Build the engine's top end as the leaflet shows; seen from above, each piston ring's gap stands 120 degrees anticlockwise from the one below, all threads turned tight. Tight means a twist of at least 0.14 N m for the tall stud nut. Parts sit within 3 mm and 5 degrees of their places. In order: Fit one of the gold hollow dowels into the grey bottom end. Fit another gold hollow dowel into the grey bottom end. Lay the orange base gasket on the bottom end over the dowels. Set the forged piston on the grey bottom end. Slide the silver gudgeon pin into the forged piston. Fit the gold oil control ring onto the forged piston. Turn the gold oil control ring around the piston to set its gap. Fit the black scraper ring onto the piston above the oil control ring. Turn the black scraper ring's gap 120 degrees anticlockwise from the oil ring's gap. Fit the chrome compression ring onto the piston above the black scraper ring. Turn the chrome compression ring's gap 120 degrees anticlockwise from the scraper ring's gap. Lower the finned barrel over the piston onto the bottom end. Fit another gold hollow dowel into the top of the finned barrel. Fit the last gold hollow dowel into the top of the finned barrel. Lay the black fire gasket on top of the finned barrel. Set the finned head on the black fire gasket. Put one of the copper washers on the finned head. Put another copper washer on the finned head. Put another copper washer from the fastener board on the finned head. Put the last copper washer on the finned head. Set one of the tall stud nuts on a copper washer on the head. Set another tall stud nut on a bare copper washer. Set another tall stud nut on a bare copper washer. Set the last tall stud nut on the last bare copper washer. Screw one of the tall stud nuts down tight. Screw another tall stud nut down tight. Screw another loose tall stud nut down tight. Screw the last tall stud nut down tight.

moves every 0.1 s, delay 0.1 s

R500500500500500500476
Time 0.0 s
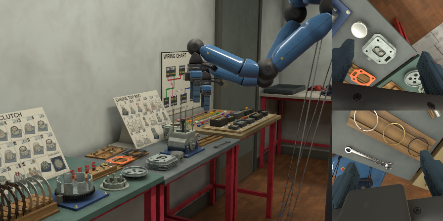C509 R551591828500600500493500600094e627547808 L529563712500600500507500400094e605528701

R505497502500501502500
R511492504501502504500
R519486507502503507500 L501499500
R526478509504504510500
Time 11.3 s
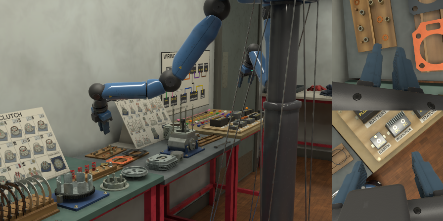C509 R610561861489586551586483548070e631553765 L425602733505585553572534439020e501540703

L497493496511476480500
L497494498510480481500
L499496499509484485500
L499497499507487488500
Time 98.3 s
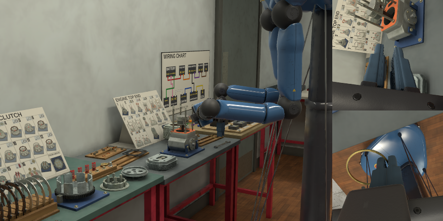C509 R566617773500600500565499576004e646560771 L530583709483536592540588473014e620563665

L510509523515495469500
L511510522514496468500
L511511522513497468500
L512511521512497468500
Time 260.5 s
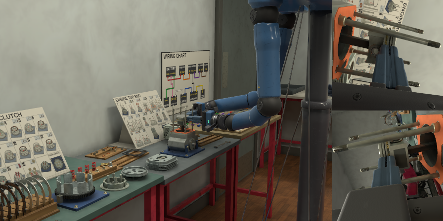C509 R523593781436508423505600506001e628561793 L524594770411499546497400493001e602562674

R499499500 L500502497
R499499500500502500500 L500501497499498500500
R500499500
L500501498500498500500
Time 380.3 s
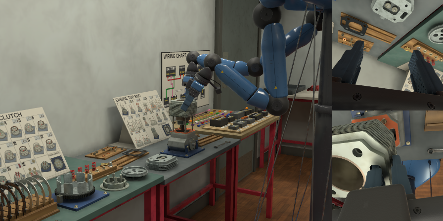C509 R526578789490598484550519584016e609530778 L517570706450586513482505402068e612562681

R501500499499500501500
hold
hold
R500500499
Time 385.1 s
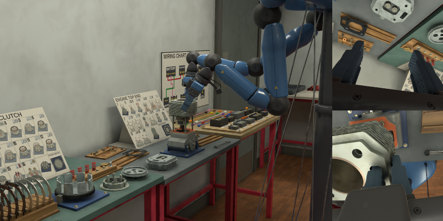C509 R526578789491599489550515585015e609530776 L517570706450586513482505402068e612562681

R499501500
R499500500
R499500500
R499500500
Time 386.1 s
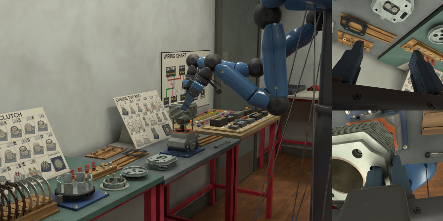C509 R526581789490599489550514585015e609530776 L517570706450586513482505402068e612562681

R499501500
R499503500
R499505500
R499507500
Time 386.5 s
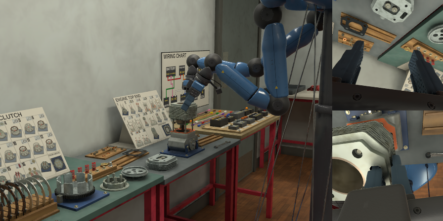C509 R526582789490599488550515585015e609530776 L517570706450586513482505402068e612562681

R499497501498500501500
hold
hold
R499497500
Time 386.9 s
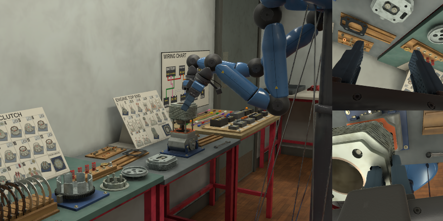C509 R526582789490599488551515585015e609531776 L517570706450586513482505402068e613562681

hold
hold
R499496500500500502500
hold
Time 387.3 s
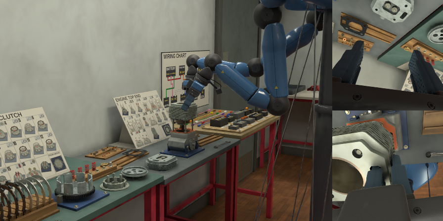C509 R526582789490599488551515585015e609530777 L517570706450586513482505402068e612562681

R499495500500500502500
R499495499
hold
hold
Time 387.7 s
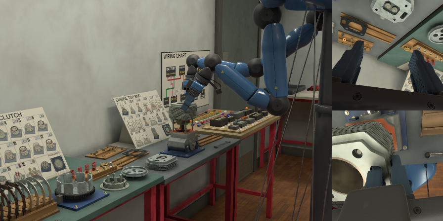C509 R526582789490599490550514585015e609531776 L517570706450586513482505402068e612562681

R499495500499500502500
R500494500
hold
R500494499499500502500
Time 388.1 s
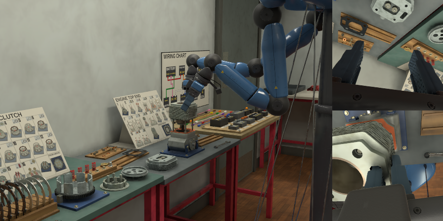C509 R526582789490599490550513585015e609531776 L517570706450586513482505402068e612562681

hold
R500495499499500501500
hold
hold
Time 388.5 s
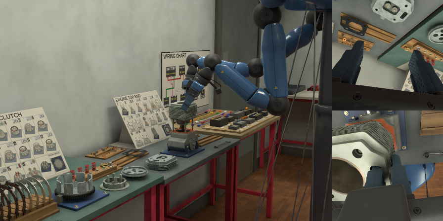C509 R526581789491599491550512586015e609531775 L517570706450586513482505402068e612562681

hold
R500498500
R500501500
R501503500
R500503499
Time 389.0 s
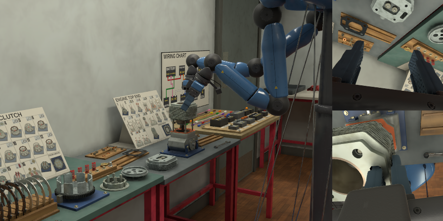C509 R526582789491599491550513586015e609530776 L517570706450586513482505402068e612562681

R500505499
R500507499499500501500
R499497500498500501500
hold
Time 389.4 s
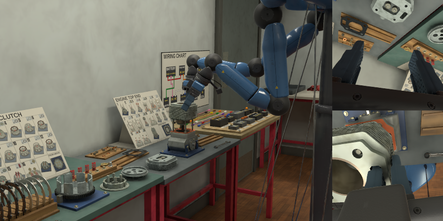C509 R526582789490599491551513585014e609530776 L518570706450586513482505402068e613562681

hold
R500497499
hold
hold
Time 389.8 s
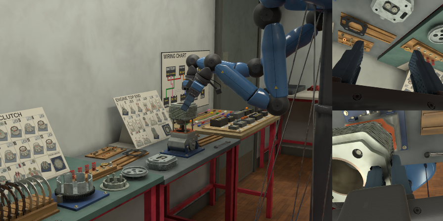C509 R526582789491599490551513585015e609531776 L517570706450586513482505402068e612562681

R500497499500500501500
hold
R500497499500500501500
hold
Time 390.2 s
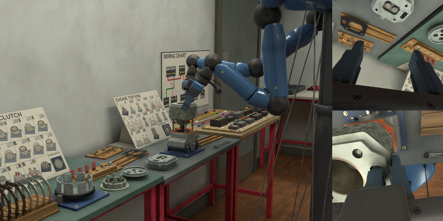C509 R526582789491599491551512585014e609531776 L517570706450586513482505402068e612562681

R500498498
R500498498500500501500
hold
R500499498499501502500
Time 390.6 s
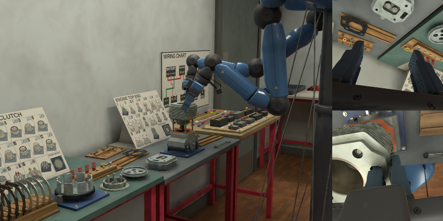C509 R526582789491599493551511585014e609531775 L517570706450586513482505402068e612562681

R500499499499500501500
R499499499
R499499499498499500500
R498499499
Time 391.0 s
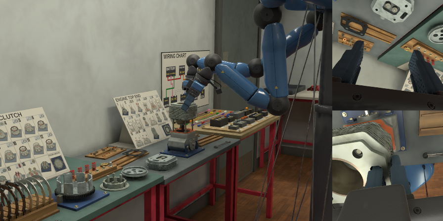C509 R526582789491599493551511585014e609531775 L517570706450586513482505402068e612562681

hold
R499499499
R500499499498500502500
hold
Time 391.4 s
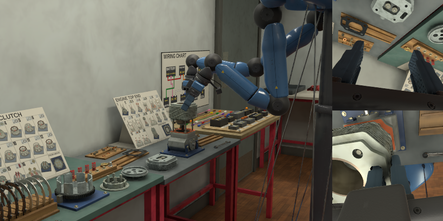C509 R526582789492599492551511585014e609530775 L517570706450586513482505402068e612562681

hold
hold
R500499499500500501500
R500498499502500500500
R500498499503500499500
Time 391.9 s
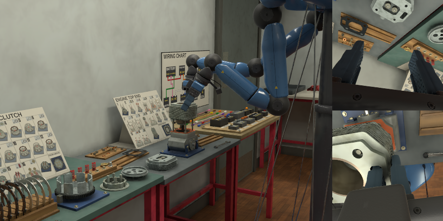C509 R526582789491599492551511585014e609531775 L517570706450586513482505402068e612562681

R500498499503500499500
R501498499503500499500
R501498500503500498500
hold
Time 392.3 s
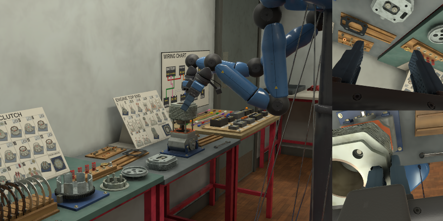C509 R526582789493600498551505586013e608530774 L517570706450586513482505402068e612562681

hold
hold
R501499500
R502498499
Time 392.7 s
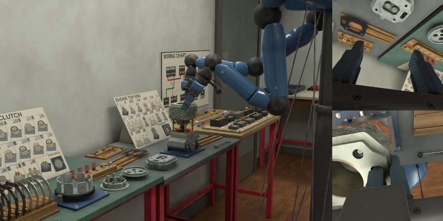C509 R526582789495600499551503586013e608529774 L517570706450586513482505402068e612562681

R502498499500500499500
R502498499499500499500
R501498499499500501490
R500499498498500502500
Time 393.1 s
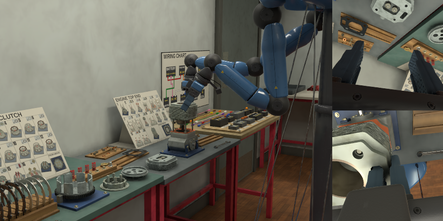C509 R527582789496600499552503586012e608529774 L517570706450586513482505402068e612562681

R499499498498500502500
R498500498499500502500
R498499499
R498499500500500502500
